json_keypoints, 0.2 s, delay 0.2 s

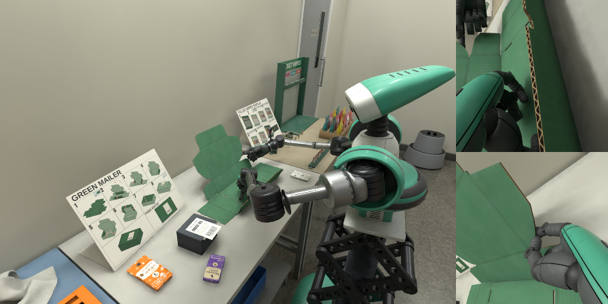R 613 -197 92, 3 98 -18, 95 -9 -31, 0, tips 33 78 95, 29 108 122, 6 40 64, -10 37 59, -22 37 54. L 539 21 1, 33 7 -94, -22 98 -1, 30, tips 16 -16 107, 16 -78 108, 6 -44 74, -10 -40 66, -22 -39 59. Base. Camera 54 989 758, 46 -78 -43, -86 -50 -1
{"right": {"points": [609.8, -314.7, 114.4, 603.7, -195.9, 95.5, 622.6, -197.6, 89.2], "thumb": [32.7, 77.9, 94.7], "index": [29.0, 108.4, 122.0], "middle": [5.6, 39.9, 64.2], "ring": [-9.6, 37.4, 59.1], "little": [-22.0, 37.3, 54.2]}, "left": {"points": [498.5, 13.2, 113.6, 533.2, 45.5, 0.6, 543.9, -3.1, 1.0], "thumb": [16.0, -16.0, 106.9], "index": [15.8, -78.1, 107.5], "middle": [6.3, -43.6, 74.4], "ring": [-9.7, -40.3, 66.2], "little": [-21.5, -39.1, 59.4]}, "base": [0.0, 0.0, 0.000]}

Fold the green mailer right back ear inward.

{"right": {"points": [626.5, -372.4, 126.3, 610.5, -259.8, 86.7, 630.1, -260.2, 82.7], "thumb": [32.7, 78.0, 94.6], "index": [29.0, 109.7, 121.5], "middle": [5.5, 39.3, 64.2], "ring": [-9.6, 37.4, 59.0], "little": [-21.9, 37.3, 54.1]}, "left": {"points": [498.9, 14.0, 96.4, 532.3, 48.4, -16.9, 543.8, -4.1, -16.7], "thumb": [17.1, -14.0, 107.9], "index": [15.0, -81.7, 110.2], "middle": [6.4, -43.5, 74.5], "ring": [-9.7, -40.4, 66.3], "little": [-21.2, -39.1, 59.7]}}
